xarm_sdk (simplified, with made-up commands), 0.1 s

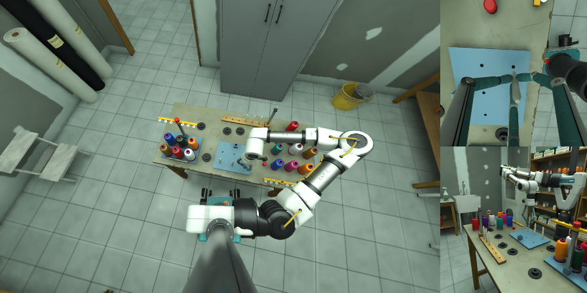R 318 -149 90, 0 0 -100, -80 60 0, 6, tips 0 -8 199, 9 6 199, -9 5 199. Base. Camera 73 -6 1036, 36 2 -93, 3 -100 0
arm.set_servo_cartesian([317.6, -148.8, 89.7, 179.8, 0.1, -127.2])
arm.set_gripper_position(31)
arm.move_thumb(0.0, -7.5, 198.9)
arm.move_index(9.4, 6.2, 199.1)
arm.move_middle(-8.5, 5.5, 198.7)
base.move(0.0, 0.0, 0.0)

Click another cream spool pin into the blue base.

arm.set_servo_cartesian([319.1, -154.8, 75.8, 178.3, -0.5, -127.2])
arm.set_gripper_position(0)
arm.move_thumb(0.0, 2.4, 195.6)
arm.move_index(-5.7, -3.6, 192.2)
arm.move_middle(7.3, -0.9, 192.7)
